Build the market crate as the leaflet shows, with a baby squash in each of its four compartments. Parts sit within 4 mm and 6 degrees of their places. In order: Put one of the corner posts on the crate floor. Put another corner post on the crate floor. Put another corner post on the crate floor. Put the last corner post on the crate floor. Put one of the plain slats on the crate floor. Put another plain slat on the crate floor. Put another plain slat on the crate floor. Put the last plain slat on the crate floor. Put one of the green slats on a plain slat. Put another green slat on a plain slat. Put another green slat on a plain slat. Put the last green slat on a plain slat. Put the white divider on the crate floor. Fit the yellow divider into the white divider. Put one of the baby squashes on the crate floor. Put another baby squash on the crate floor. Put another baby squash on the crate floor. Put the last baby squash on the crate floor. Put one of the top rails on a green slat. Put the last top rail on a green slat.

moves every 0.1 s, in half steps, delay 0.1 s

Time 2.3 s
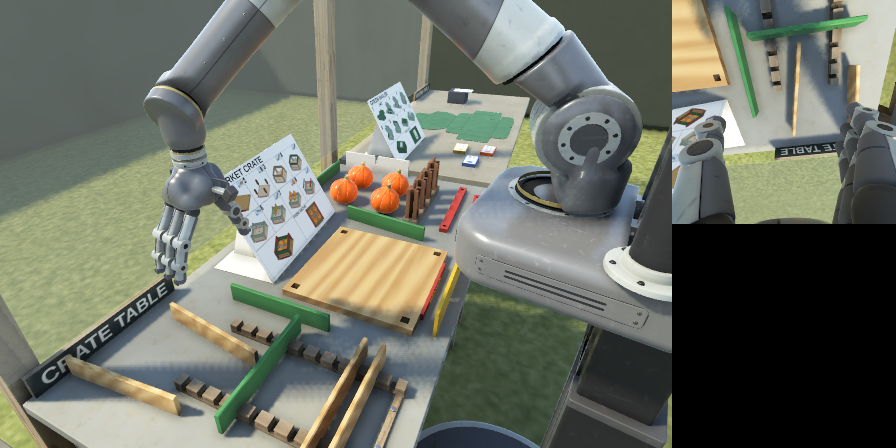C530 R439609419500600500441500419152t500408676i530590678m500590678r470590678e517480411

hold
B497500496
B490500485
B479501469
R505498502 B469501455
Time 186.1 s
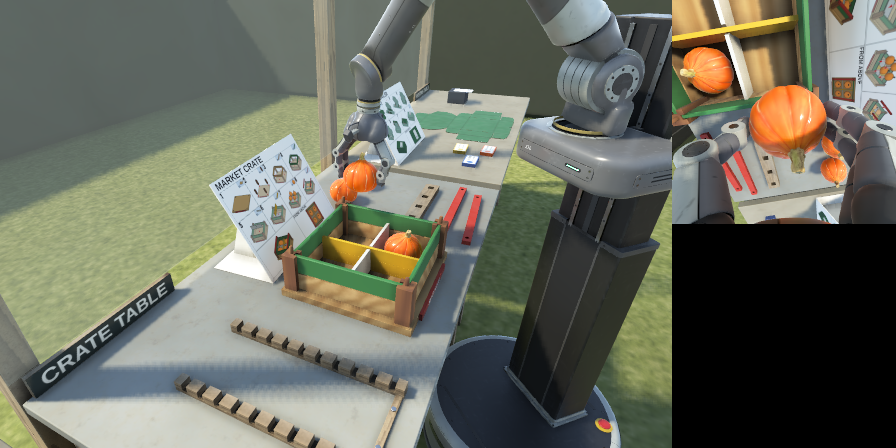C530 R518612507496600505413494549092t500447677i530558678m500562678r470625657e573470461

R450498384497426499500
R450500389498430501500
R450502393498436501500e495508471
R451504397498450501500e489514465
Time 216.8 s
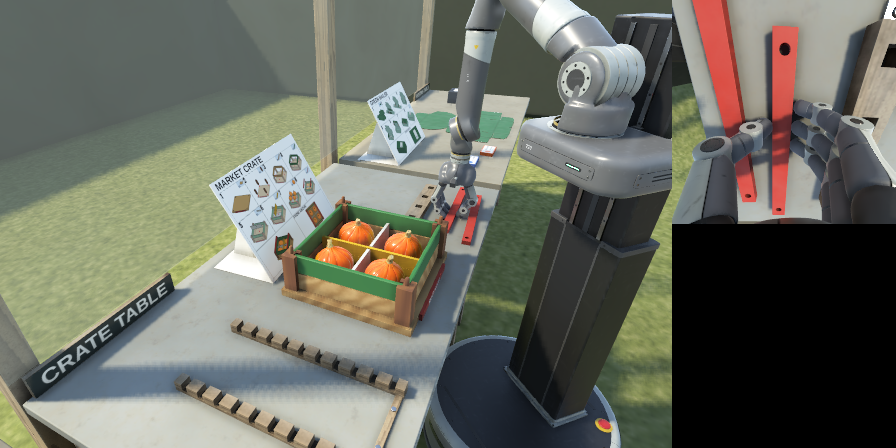C530 R597663549499600501410498544024t500472676i530520678m500519678r470519678e607495547

Ri500496500m500500499r500501500
R498502501i500495500
Ri500501500m500499499
Rt500505499i500499499m500496499r500498499
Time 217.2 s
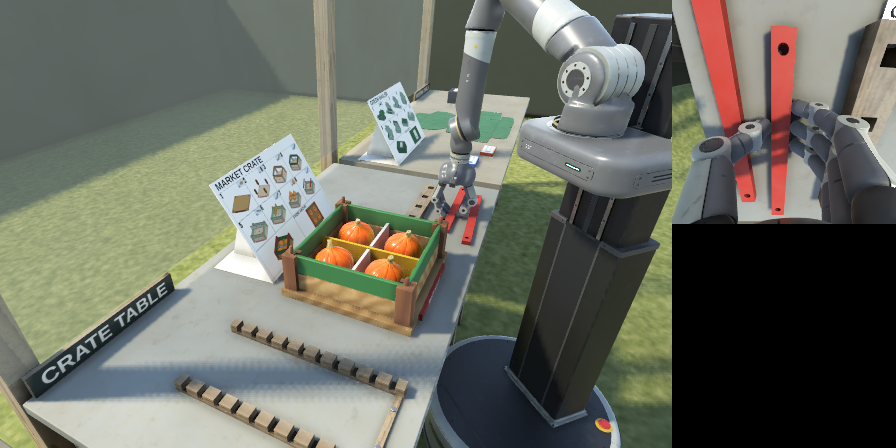C530 R597663550498600501410498544025t500471676i530517678m500519678r470520678e607495547

Rt500510497i500497498m500493499r500495498
Rt500514496i500494498m500492498r500494498
hold
Rt500512497
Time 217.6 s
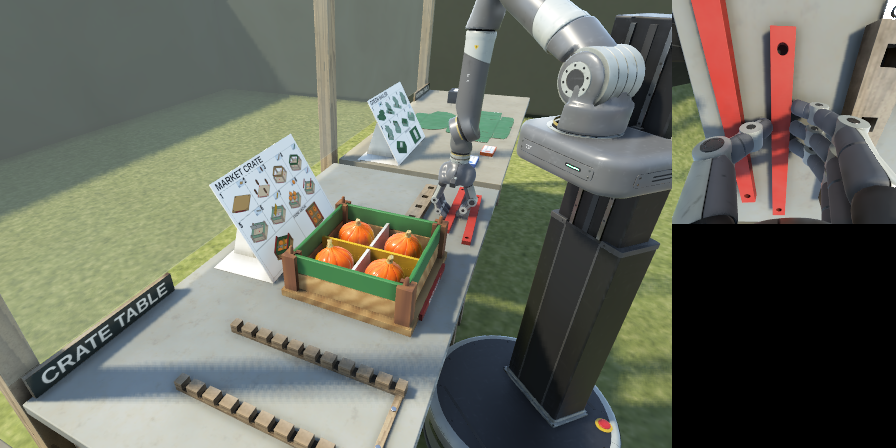C530 R597663550498600501410498544021t500473675i530517678m500517678r470518677e608495547

R500498500
R499482498
R499458498500498500500
R496420496500488500500
R489390492500476500500
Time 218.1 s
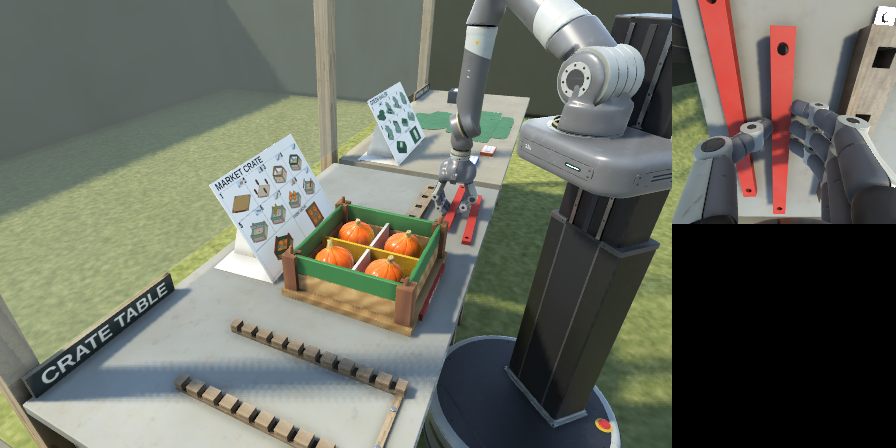C530 R597656549498600501409498542021t500473676i530517678m500517678r470519678e605486540

R479378479500454500500
R467380465499432498500
R452396448499422498500
R436416433499420498500
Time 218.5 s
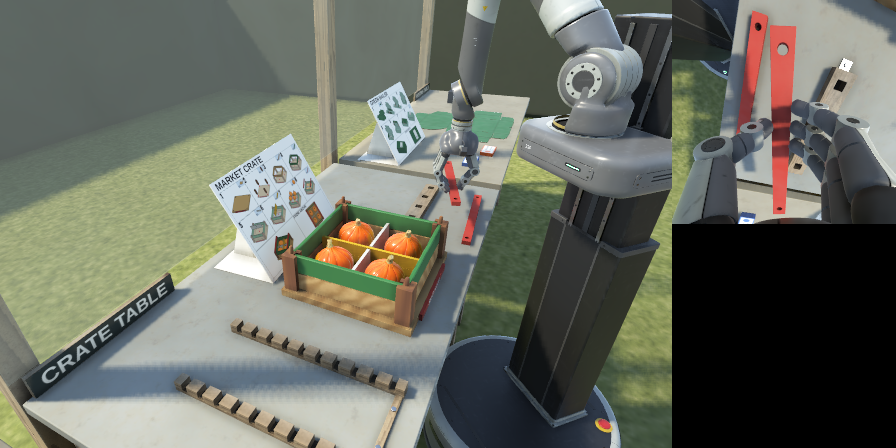C530 R591630544497600500400497503021t500473676i530517678m500517678r470519678e599465511

R423444420499418498500
R412468412499418498500
R408488407500420500500
R408498407500422500500
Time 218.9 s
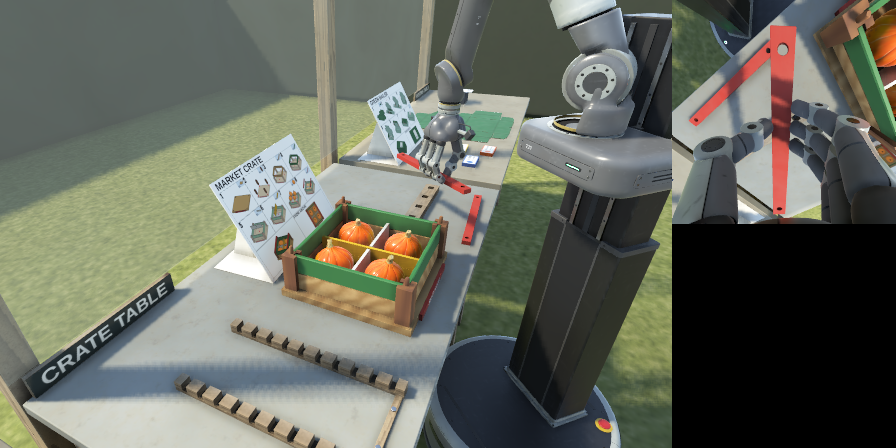C530 R574619525499600499417498444021t500473676i530517678m500517678r470519678e596459494

R414504411500430500500
R419510417500444500500
R441520440498466501500
R468528467498486501500
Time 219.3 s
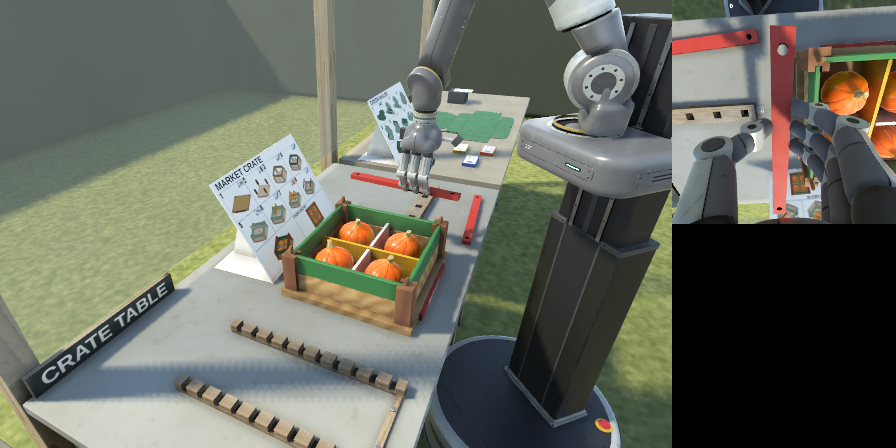C530 R555621506500600499453499412021t500473676i530517678m500517678r470519678e587462486

R487522487
R498512496
hold
hold
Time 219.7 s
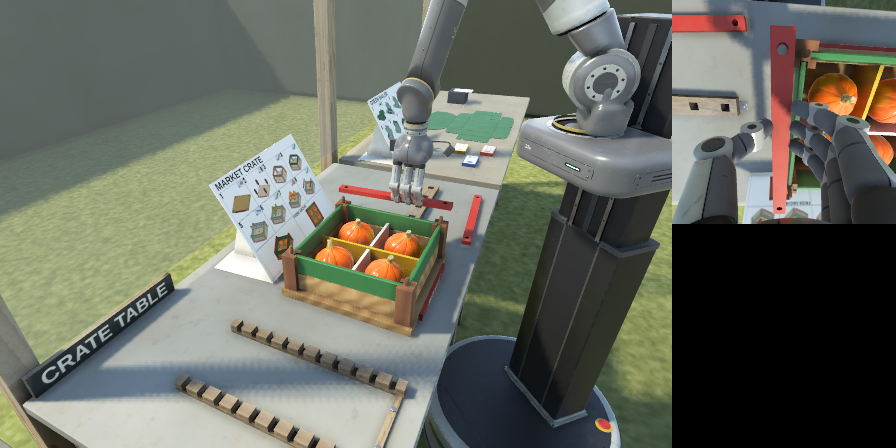C530 R553625503500600498456498410021t500473676i530517678m500517678r470519678e584464487

hold
R493500486499504503500m500492497r500495498
R486502471500506504500
R485502469
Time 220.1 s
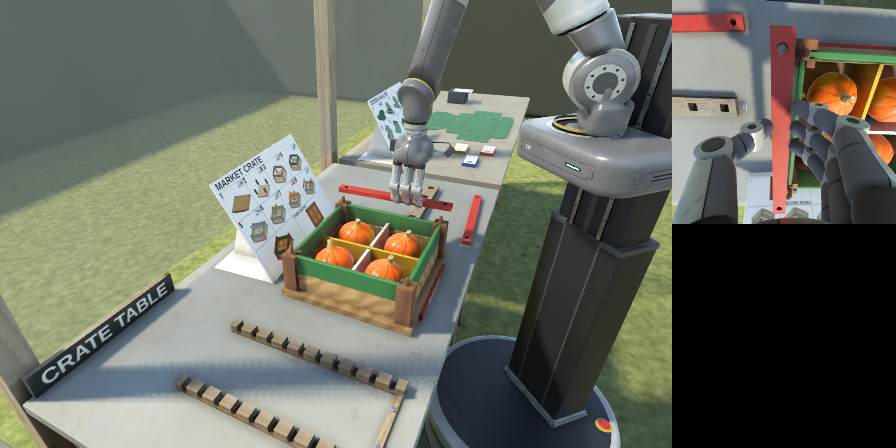C530 R552625501498600498454497411021t500473676i530517678m500517678r470519678e584464486

R487502473
R491504487
R496508497
R500512500
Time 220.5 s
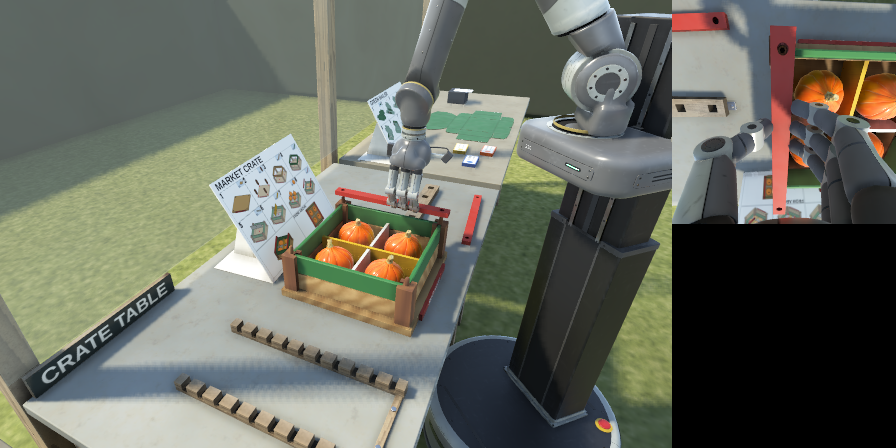C530 R549626497498600498453497412021t500473676i530517678m500517678r470518677e582465484

R500514500
R500514500
R500512500
R500506500
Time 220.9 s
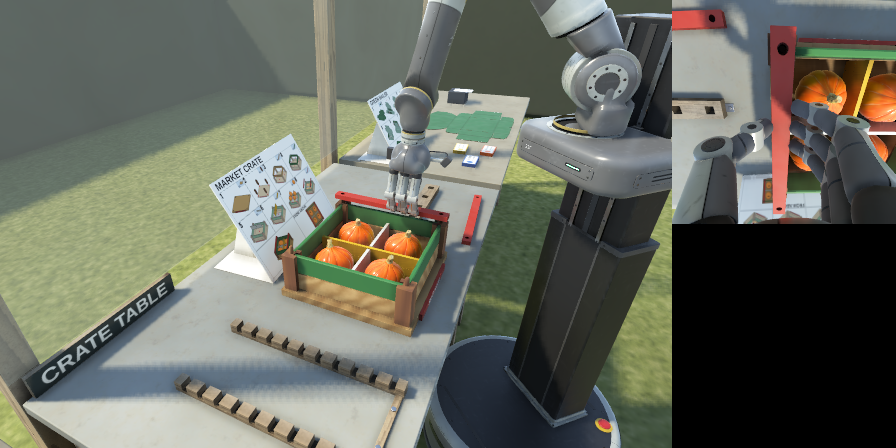C530 R549630497498600498453497412021t500473676i530517678m500517678r470518677e579467486

hold
hold
R502508499
R502516499
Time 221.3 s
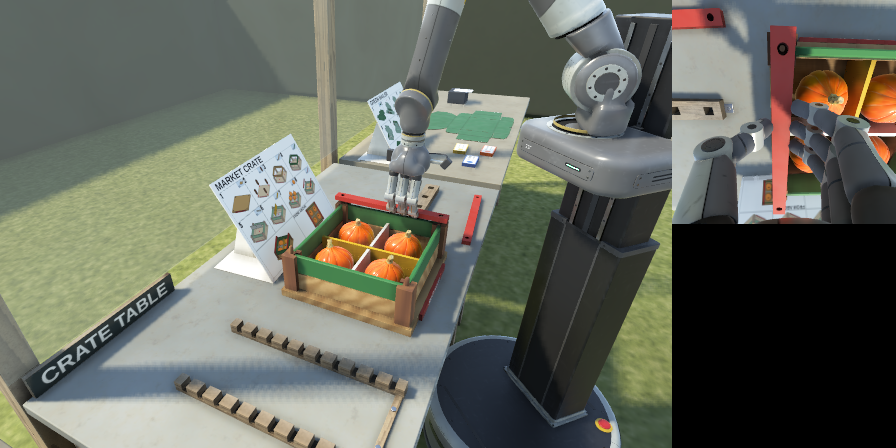C530 R549630497498600498453497412021t500473676i530517678m500517678r470518677e579467486

R500514500
R500506500
R500502500
hold
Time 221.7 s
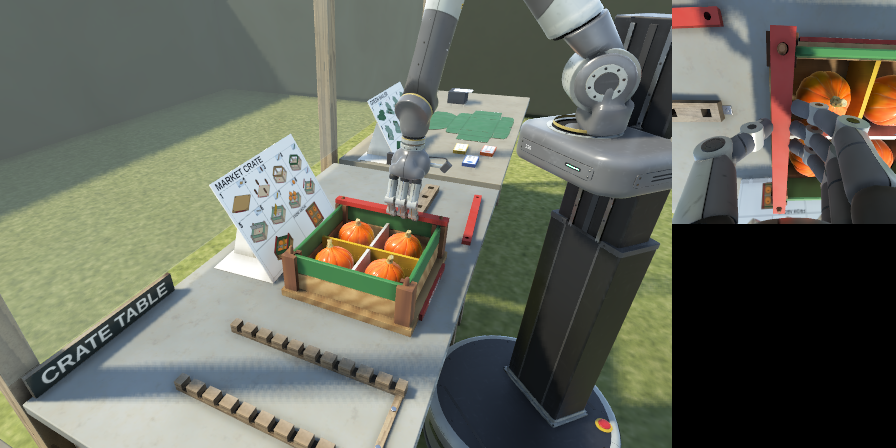C530 R550632496498600498453497412021t500473676i530517678m500517678r470518677e577469487

hold
R500500500
hold
hold
hold
R500500500
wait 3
Rt500508498i500497499m500494498r500497499
R500502500t500502500i500499500m500498500r500499500
Rt500499500i500501500m500501500r500501500
Rt500498500i500502500m500502500r500502500
Rt500497500i500504500m500504500r500504500
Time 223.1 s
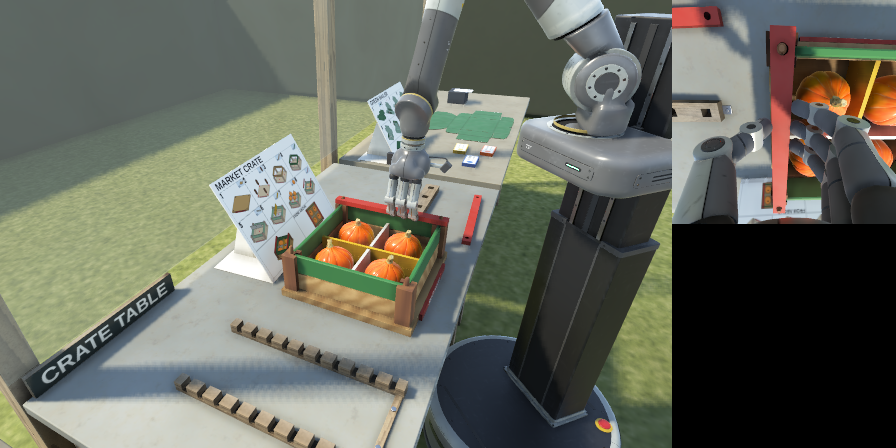C530 R549632496498600498453497412024t500471676i530518678m500519678r470520678e577469487

Rt500496500i500506500m500506500r500506500
Rt500487500i500517500m500517500r500515500
Rt500489500i500516500m500516500r500514500
Rt500494500r500511500
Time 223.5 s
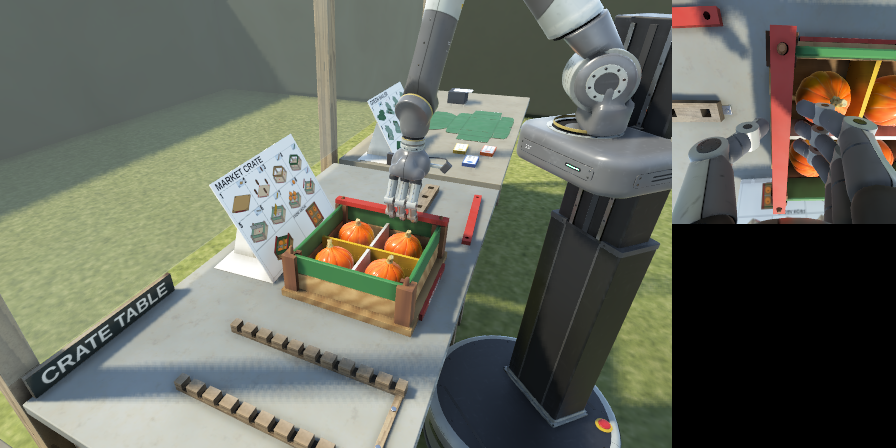C530 R549633496498600498453497412046t500462676i530531678m500532678r470531678e577469487

hold
hold
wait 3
R500494500
R500478500
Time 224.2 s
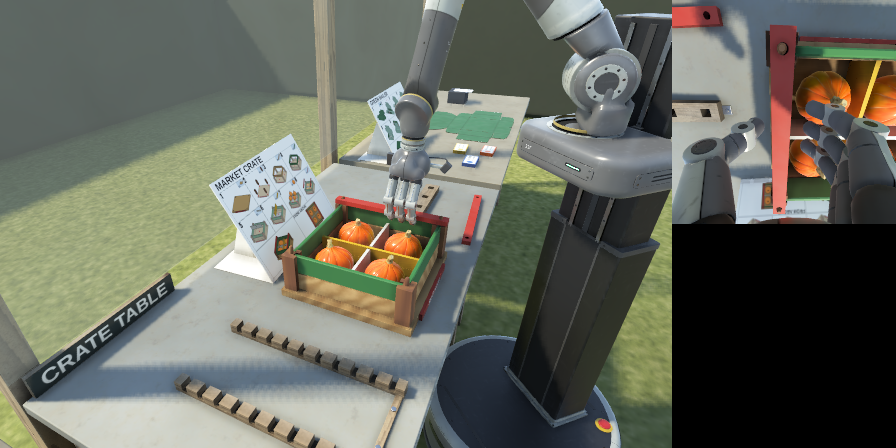C530 R549632496498600498453497412053t500461676i530537678m500537678r470536678e578468487

R507462505502506499500
R532452529501526497500
R556456550499548498500
R568474565500564500500
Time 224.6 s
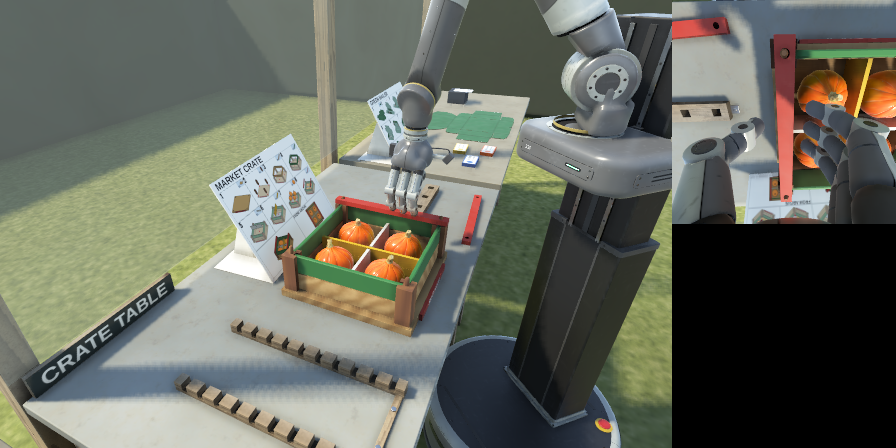C530 R554624501498600499442498419053t500461676i530537678m500537678r470537678e587461485

R571498568499576498500
R566528561499580498500
R558554554499578498500
R543574541499578498500
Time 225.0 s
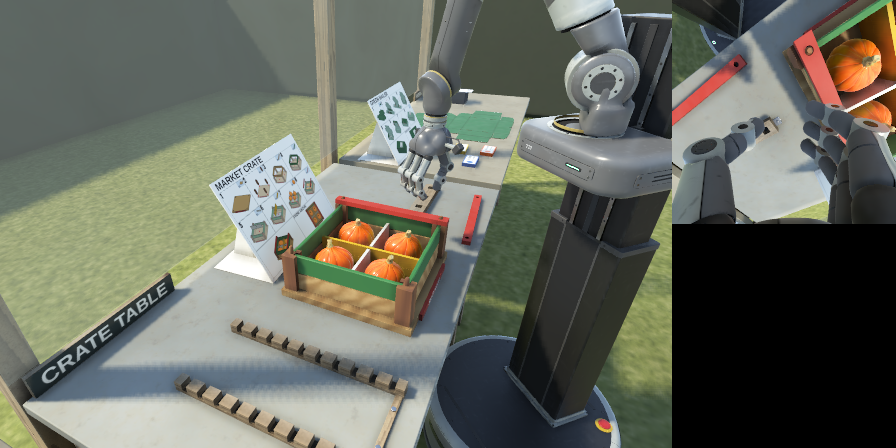C530 R569626515498600499407498465053t500461676i530537678m500537678r470537678e589464497

R528588529502578499500
R519596515502576499500
R511592508500568500500
R504574504500546500500
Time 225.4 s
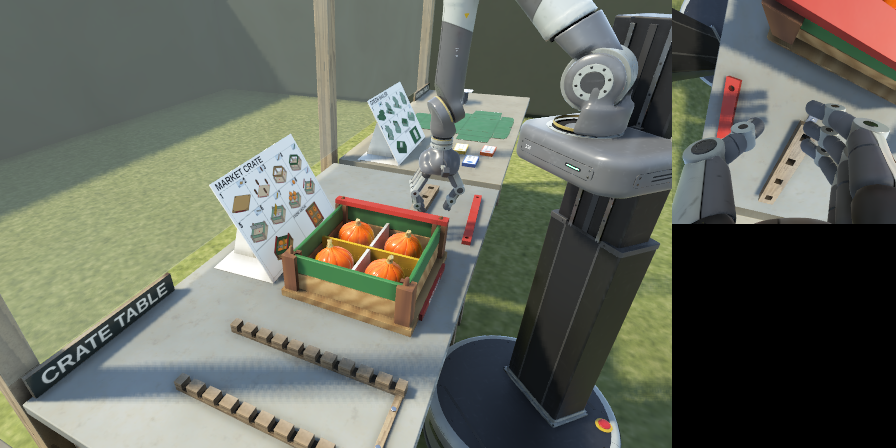C530 R575646521499600500403499523053t500461676i530537678m500537678r470537678e583481520

R501554502501522502500e512556570
R499530498501508502500e516534546
R500510500
hold
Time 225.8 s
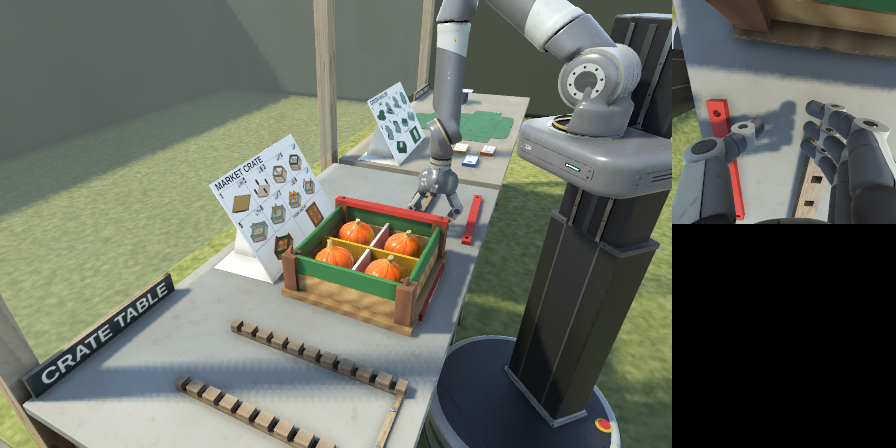C530 R575656521499600500408499539053t500461676i530537678m500537678r470537678e585489529

hold
B499500500
B490500500
R500500500 B475500499
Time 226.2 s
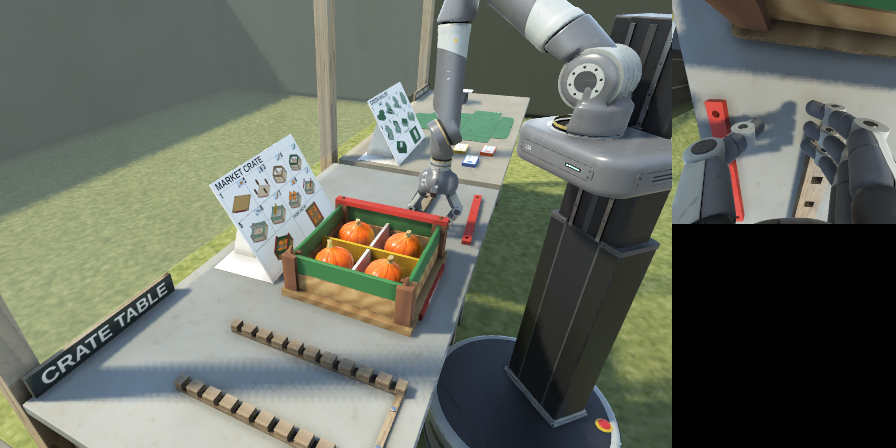C530 R575656521499600500408499539053t500461676i530537678m500537678r470537678e586489529

B460501491
B451502486
B447502489
B449502491
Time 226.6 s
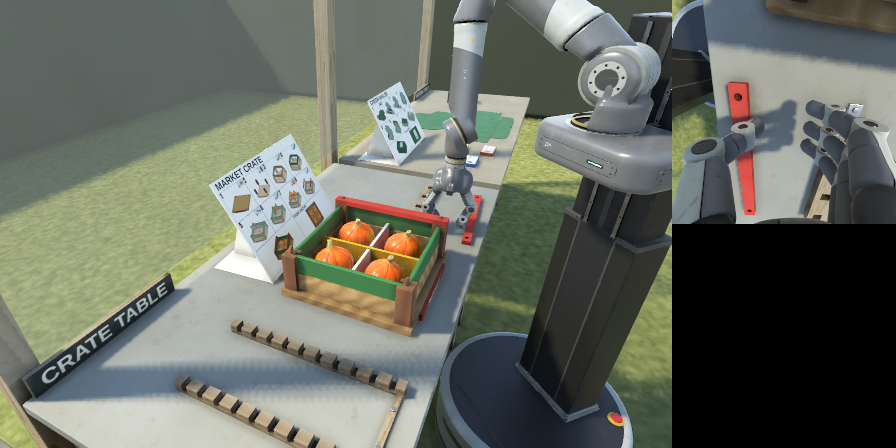C530 R592656526499600500407499538053t500461676i530537678m500537678r470537678e605489536

B457502492
B470502494
B486502496
hold
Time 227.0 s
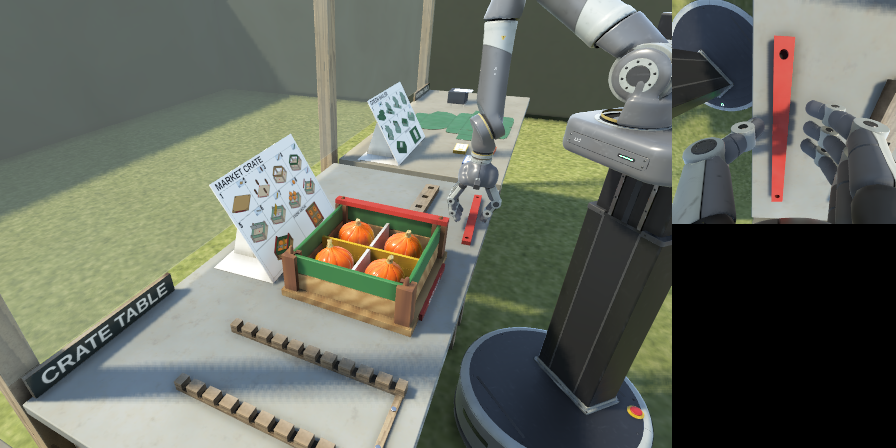C530 R609656533498600500408498539053t500461676i530537678m500537678r470537678e619489541

hold
hold
hold
hold
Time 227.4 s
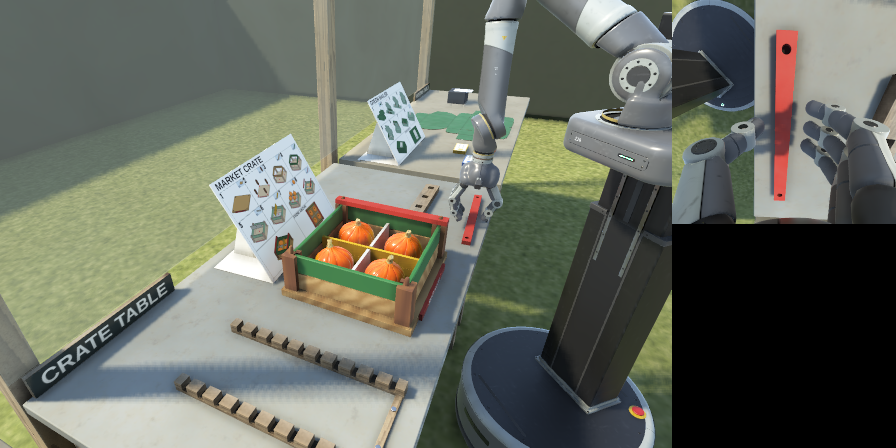C530 R609656533499600500408499539053t500461676i530537678m500537678r470537678e619489541

hold
hold
hold
R499510498t500503500i500498500m500497500r500498500 B500500500
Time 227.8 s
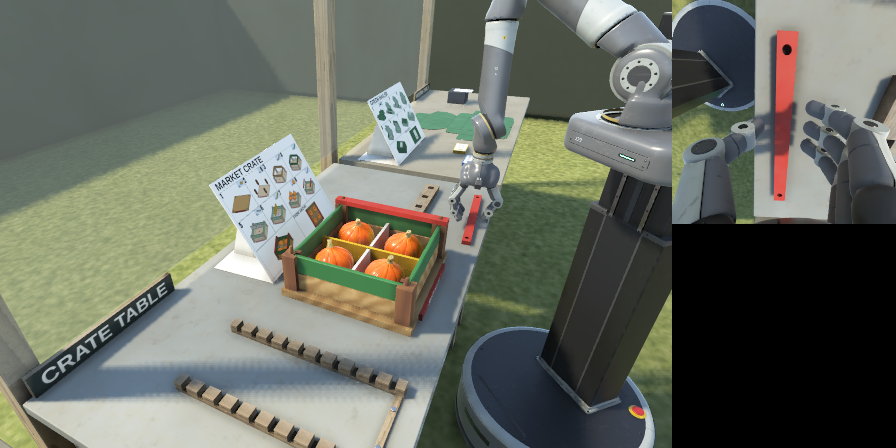C530 R609656532499600500408499539053t500461676i530537678m500537678r470537678e618489541

R497522495t500506500i500496500m500495500r500496500
R498530496m500495500
R498530501501500502500t500506500i500496501m500495500r500496501
R500520500t500506500i500496501m500495500r500496501
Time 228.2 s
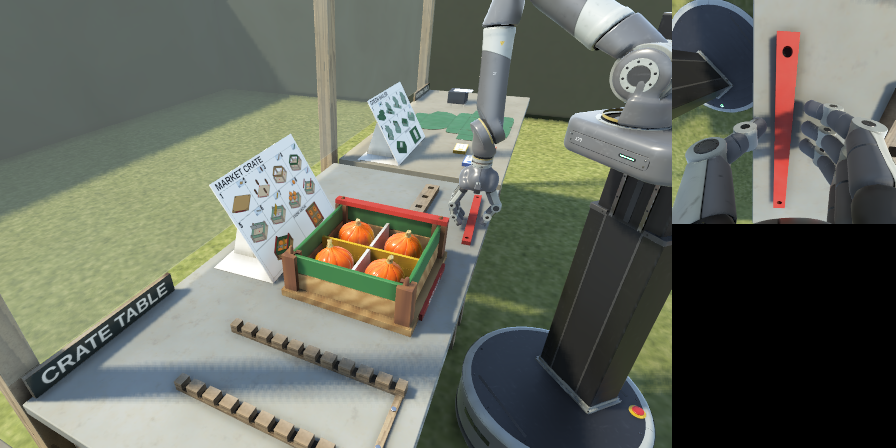C530 R608661532499600500408499539044t500465676i530533678m500533678r470533678e618495546

R500508500t500506500i500495500m500495500r500495500
Rt500505500i500494500m500495500r500494500
R497504499t500506500i500494500m500495500r500494500
Rt500506500i500494500m500495500r500494500
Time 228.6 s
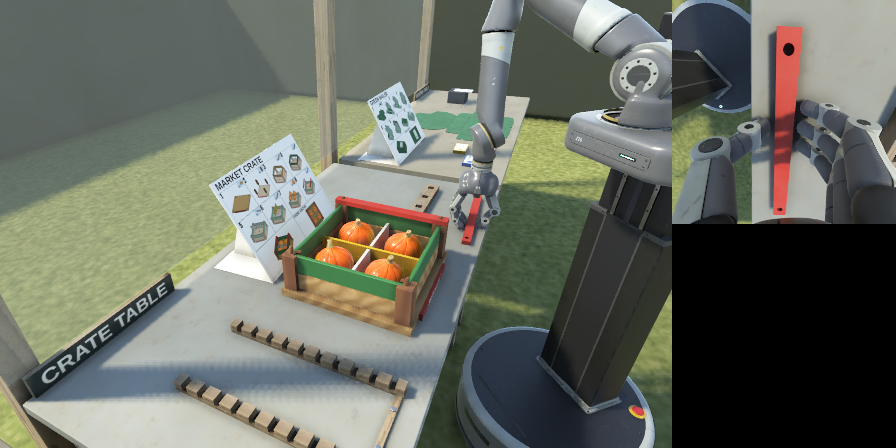C530 R609663532499600500408499539034t500470676i530528678m500527678r470528678e618496546

Ri500494500m500495500r500494500
Rt500506500i500494500m500495500r500494500
R496502502t500506500i500494500m500495500r500494500
Rt500506500i500494500m500495500r500494500
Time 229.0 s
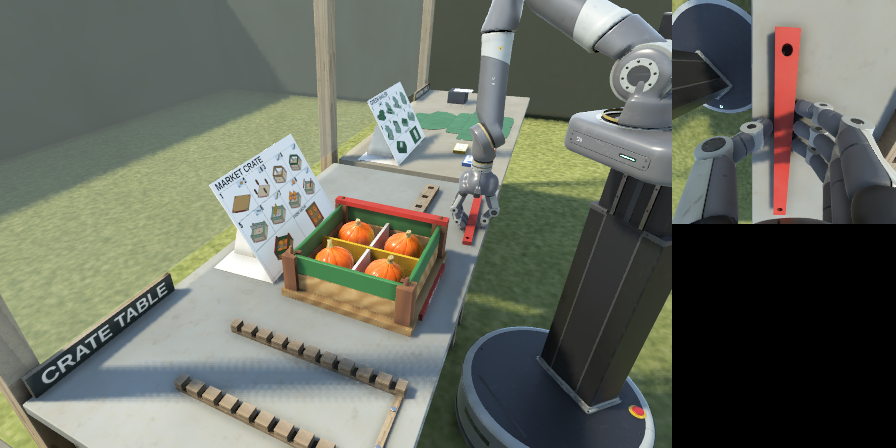C530 R609663532499600500408499539025t500473676i530521679m500521678r470521679e617496545

Rt500501499i500498499m500494499r500499499
R498502501t500506498i500497499m500498499r500497499
Rt500511496i500496498m500497498r500495498
Rt500516495i500494498m500495498r500493498
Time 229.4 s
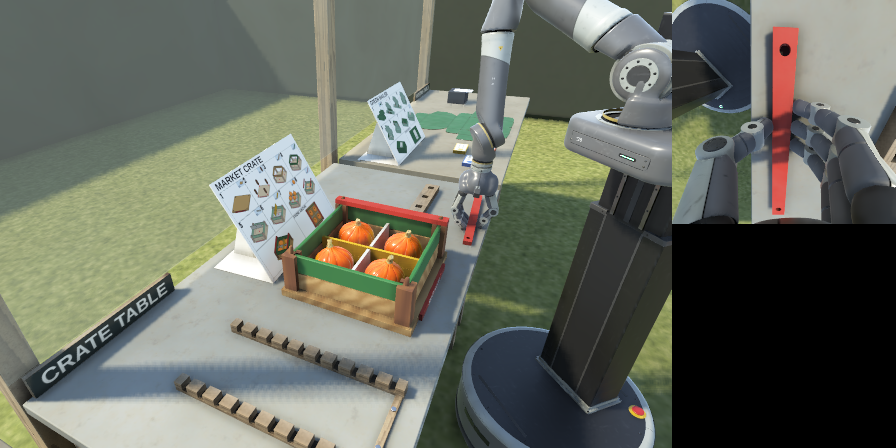C530 R608663532499600500408499539023t500473676i530519678m500519678r470520678e618496546

Ri500493498
Rm500494498
Rr500493497
Ri500493497
R498500501
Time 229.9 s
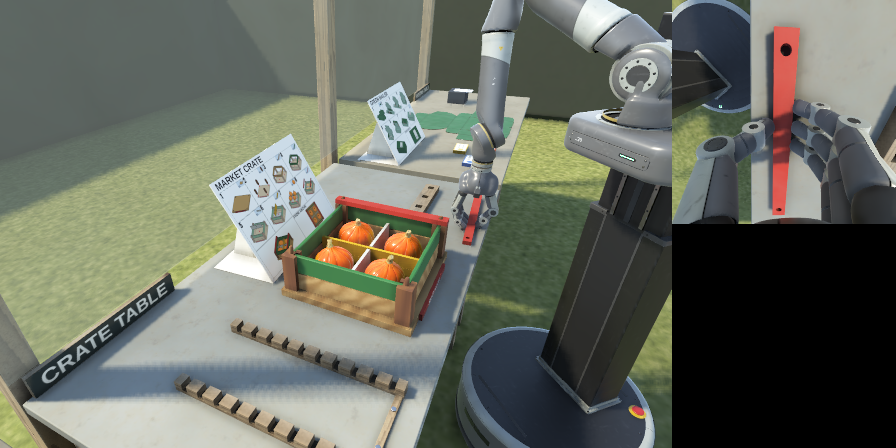C530 R608663532498600500408498539021t500475676i530519678m500520678r470520678e618496546

R498484501
R497460499
R497436495500498500500
R493420490500496500500
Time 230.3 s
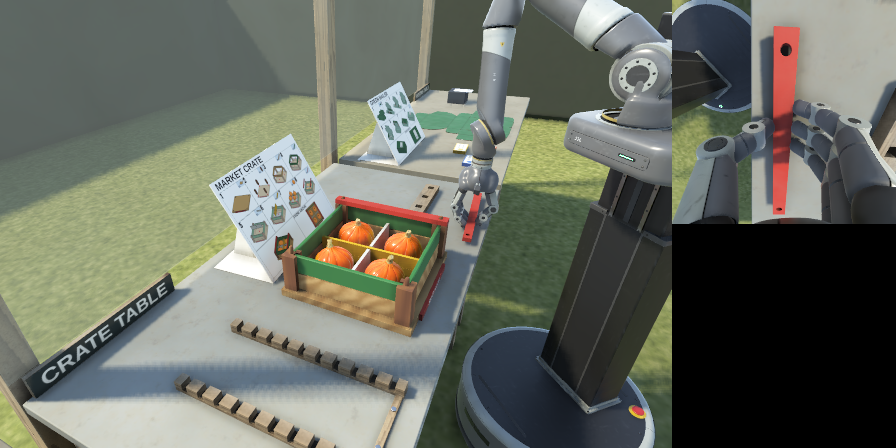C530 R608657532498600500408498539021t500475676i530519678m500519678r470520678e618487539

R488416486500494500500
R481426480502488499500
R477436476501484497500
R473440473499482498500
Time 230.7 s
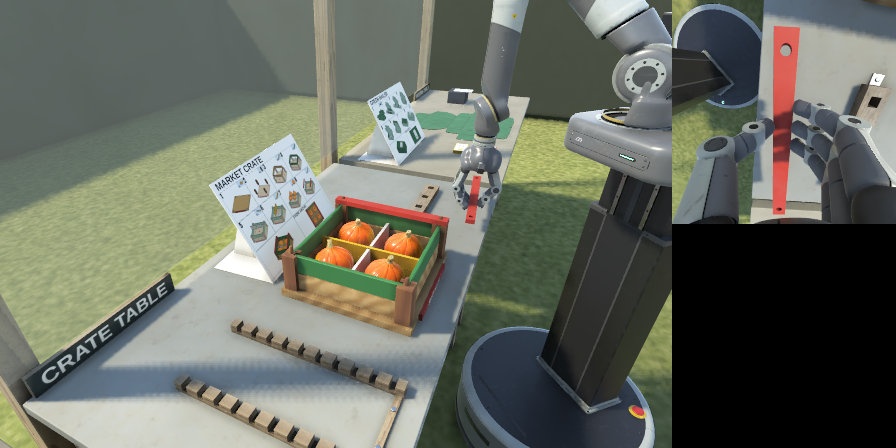C530 R605639528498600501405498532021t500475676i530519678m500519678r470520678e616471515

R467442465500480500500e502458399
R457444450500474500500e510462406
R444446436499468498500e516466410
R428454422501462497500e514476424
